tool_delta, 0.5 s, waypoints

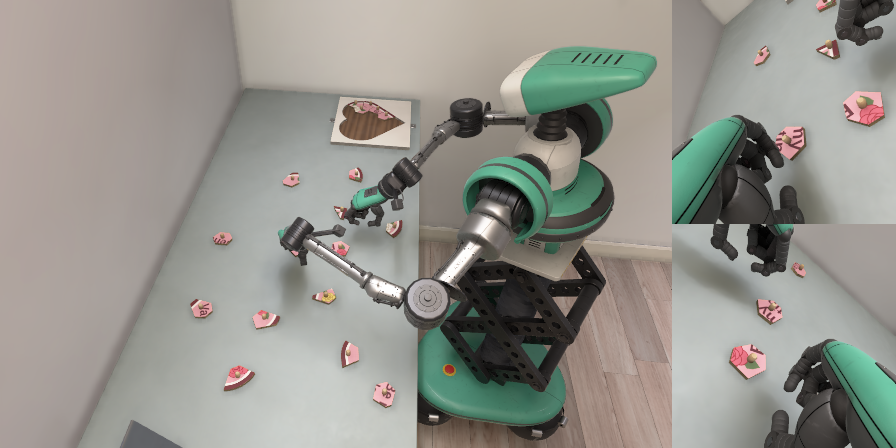R 84 1055 1059, 0 100 0, -99 0 14, 10, tips 17 29 106, 18 65 108, 7 43 74, -10 40 66, -22 39 59. L -88 1056 945, 0 100 1, 18 1 -98, 10, tips 18 -29 107, 18 -65 108, 6 -43 74, -10 -40 66, -22 -39 59. Base. Camera 1942, 0 70 71, 100 0 0

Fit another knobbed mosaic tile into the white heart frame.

R497500500500500501501t500500500i500500500m500500500r500500500l500501499 L501498499499500500501t500500500i500500500m500500500r500500500l501500499 B495509514
